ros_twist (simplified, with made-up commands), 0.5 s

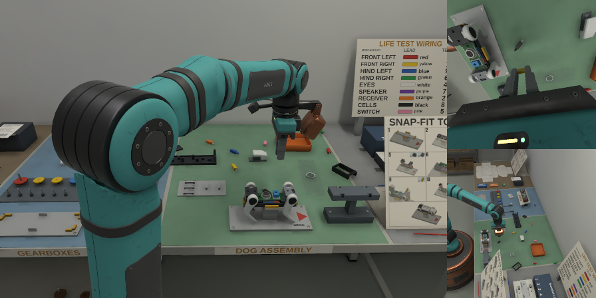R 633 -170 145, 1 1 -100, 96 28 1, 15. Camera -208 -238 616, 84 24 -48, 27 -96 0

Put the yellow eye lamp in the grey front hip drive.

twist: {linear: {x: -0.165, y: -0.083, z: -0.018}, angular: {x: 0.01, y: 0.01, z: 0.02}}
gripper: {position: 0.011}
